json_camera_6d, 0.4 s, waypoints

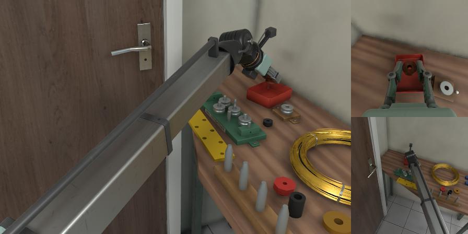R 297 -127 1101, 61 29 74, 64 38 -67, 34. Base. Camera 519, 0 -87 -50
{"arm": {"position": [0.297, -0.127, 1.101], "rotation": [0.474, -0.879, -0.048, 0.640, 0.381, -0.668], "gripper": 0.034}, "base": [0.000, 0.000, 0.000]}

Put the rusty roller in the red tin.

{"arm": {"position": [0.297, -0.117, 1.107], "rotation": [0.477, -0.877, -0.061, 0.626, 0.388, -0.676], "gripper": 0.001}, "base": [0.000, 0.000, 0.000]}
